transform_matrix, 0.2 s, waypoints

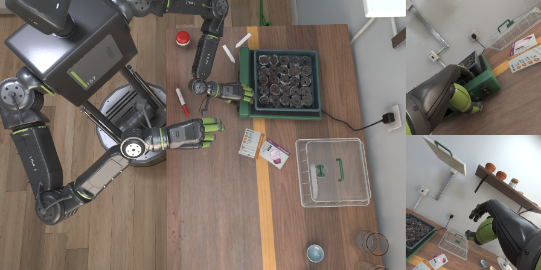R 489 91 416, 40 61 -68, 46 50 73, 30, tips 15 24 124, 23 69 125, 6 70 125, -10 40 66, -21 39 60. L 449 339 33, 38 33 -86, -65 -57 -50, 59, tips 14 -9 124, 21 -84 125, 4 -83 125, -12 -85 122, -28 -87 109. Camera 602 -76 1228, -14 16 -98, 73 69 0
right matrix: -0.791 0.463 0.400 0.489 0.606 0.504 0.615 0.091 0.083 0.729 -0.679 0.416; gripper: 0.030; thumb: 0.015 0.024 0.124; index: 0.023 0.069 0.125; middle: 0.006 0.070 0.125; ring: -0.010 0.040 0.066; little: -0.021 0.039 0.060
left matrix: 0.660 -0.646 0.382 0.449 -0.751 -0.572 0.329 0.339 0.006 -0.504 -0.863 0.033; gripper: 0.059; thumb: 0.014 -0.009 0.124; index: 0.021 -0.084 0.125; middle: 0.004 -0.083 0.125; ring: -0.012 -0.085 0.122; little: -0.028 -0.087 0.109

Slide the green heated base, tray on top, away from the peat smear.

right matrix: -0.791 0.463 0.400 0.489 0.606 0.504 0.615 0.091 0.083 0.729 -0.680 0.416; ring: -0.010 0.041 0.066
left matrix: 0.660 -0.649 0.379 0.450 -0.751 -0.573 0.329 0.340 0.004 -0.501 -0.865 0.031; gripper: 0.061; thumb: 0.015 -0.008 0.124; middle: 0.004 -0.086 0.125
